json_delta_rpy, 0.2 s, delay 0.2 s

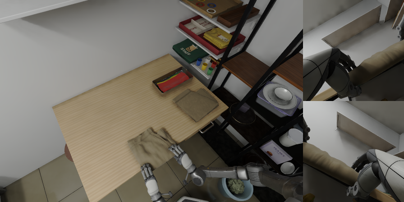R 546 -110 -6, 90 14 -41, 41 -1 91, 46, tips 13 19 134, 25 81 135, 6 82 135, -11 81 131. L 549 91 -8, 90 -16 -40, -41 0 -91, 48, tips 13 -17 134, 25 -81 136, 6 -81 136, -12 -82 132. Base. Camera 366 203 1087, 45 -33 -83, -57 -82 2

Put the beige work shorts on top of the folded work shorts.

{"right": {"position": {"x": -0.3, "y": 0.6, "z": 2.9}, "grip": 0.34, "thumb": {"thumb_x": 0.4, "thumb_y": 2.4, "thumb_z": 0.0}, "index": {"index_x": 0.0, "index_y": -2.1, "index_z": 0.0}, "middle": {"middle_x": 0.0, "middle_y": -2.8, "middle_z": 0.1}, "ring": {"ring_x": 0.0, "ring_y": -3.1, "ring_z": 0.0}}, "left": {"position": {"x": 0.0, "y": -0.3, "z": 2.5}, "grip": 0.32, "thumb": {"thumb_x": 0.3, "thumb_y": -2.1, "thumb_z": 0.0}, "index": {"index_x": 0.0, "index_y": 3.1, "index_z": -0.5}, "middle": {"middle_x": 0.0, "middle_y": 3.0, "middle_z": -0.4}, "ring": {"ring_x": 0.0, "ring_y": 3.7, "ring_z": 0.0}}}
